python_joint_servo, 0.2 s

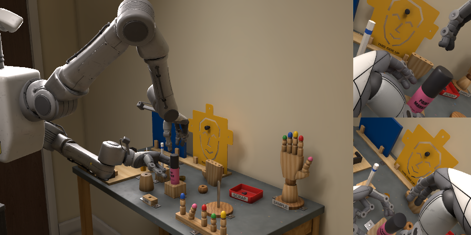R joints 0 133 -48 133 -19 -12 138, 421 -462 1014, 2 2 -100, 100 -5 2, 54, tips 13 16 134, 27 85 135, 7 87 135, -11 44 69. L joints 54 -10 -90 77 -20 -46 158, 423 -437 906, -7 -90 -42, -100 8 0, 55, tips 13 -15 134, 25 -86 135, 7 -86 135, -11 -45 68. Torso joints 738. Base. Camera -908 -1233 1521, 84 48 -25, 49 -87 -2
right.servo_j([0.003, 2.321, -0.836, 2.320, -0.324, -0.204, 2.417])
right.gripper.move(0.054)
right.move_thumb(0.013, 0.016, 0.134)
right.move_index(0.027, 0.085, 0.135)
right.move_middle(0.007, 0.087, 0.135)
right.move_ring(-0.011, 0.044, 0.069)
left.servo_j([0.936, -0.173, -1.579, 1.340, -0.356, -0.809, 2.758])
left.gripper.move(0.055)
left.move_thumb(0.013, -0.015, 0.134)
left.move_index(0.025, -0.086, 0.135)
left.move_middle(0.007, -0.086, 0.135)
left.move_ring(-0.011, -0.045, 0.068)
torso.move(0.738)
base.move(0.000, 0.000, 0.000)

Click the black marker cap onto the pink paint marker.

right.servo_j([0.105, 2.397, -0.882, 2.324, -0.301, -0.113, 2.436])
right.gripper.move(0.070)
right.move_thumb(0.011, 0.008, 0.134)
right.move_index(0.026, 0.094, 0.135)
right.move_middle(0.007, 0.095, 0.135)
right.move_ring(-0.011, 0.044, 0.070)
left.servo_j([1.013, -0.095, -1.589, 1.497, -0.286, -0.892, 2.764])
left.gripper.move(0.057)
left.move_thumb(0.013, -0.014, 0.134)
left.move_index(0.025, -0.087, 0.136)
left.move_middle(0.007, -0.087, 0.135)
left.move_ring(-0.011, -0.043, 0.071)
